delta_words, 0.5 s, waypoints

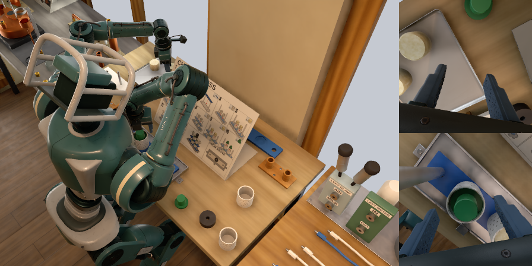R -229 1102 884, -2 99 16, 99 0 15, 76. L -136 1105 1239, 9 100 -1, 4 -1 -100, 51. Base. Camera 1213, 0 78 62, 100 0 0

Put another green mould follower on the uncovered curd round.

R right 69 up 40 near 20 tipnear 2 cw 5 L right 91 down 23 away 5 cw 8 tipright 4 B500500500
